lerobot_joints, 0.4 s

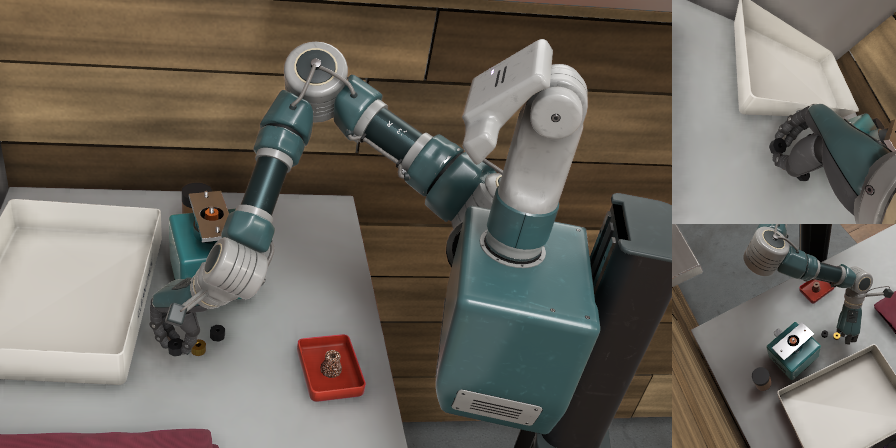R joints 110 24 -126 117 -120 73 -57, 505 -46 50, -2 1 -100, 92 -38 -3, 16, tips 14 29 124, 24 62 126, 5 59 124, -10 41 57, -21 41 52. Torso joints 623. Base. Camera 183 781 953, 9 -80 -59, -98 -19 11
{"j1.pos": 109.7, "j2.pos": 24.1, "j3.pos": -126.2, "j4.pos": 116.7, "j5.pos": -120.3, "j6.pos": 73.4, "j7.pos": -57.0, "grip.pos": 17, "thumb_x.pos": 14.2, "thumb_y.pos": 29.3, "thumb_z.pos": 124.1, "index_x.pos": 24.2, "index_y.pos": 62.1, "index_z.pos": 126.0, "middle_x.pos": 5.5, "middle_y.pos": 58.9, "middle_z.pos": 124.4, "ring_x.pos": -9.6, "ring_y.pos": 41.3, "ring_z.pos": 57.3, "little_x.pos": -21.5, "little_y.pos": 40.6, "little_z.pos": 52.1, "t1.pos": 622.6, "forward.pos": 0.0, "left.pos": 0.0, "turn_left.pos": 0.0}

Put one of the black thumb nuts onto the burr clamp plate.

{"j1.pos": 120.4, "j2.pos": 34.9, "j3.pos": -126.3, "j4.pos": 120.6, "j5.pos": -114.0, "j6.pos": 70.6, "j7.pos": -70.5, "grip.pos": 2, "thumb_x.pos": 17.6, "thumb_y.pos": 48.3, "thumb_z.pos": 118.2, "index_x.pos": 21.7, "index_y.pos": 48.9, "index_z.pos": 120.9, "middle_x.pos": 5.5, "middle_y.pos": 54.6, "middle_z.pos": 122.6, "ring_x.pos": -10.6, "ring_y.pos": 42.1, "ring_z.pos": 55.6, "little_x.pos": -21.6, "little_y.pos": 41.9, "little_z.pos": 50.8, "t1.pos": 623.2, "forward.pos": 0.0, "left.pos": 0.0, "turn_left.pos": 0.0}
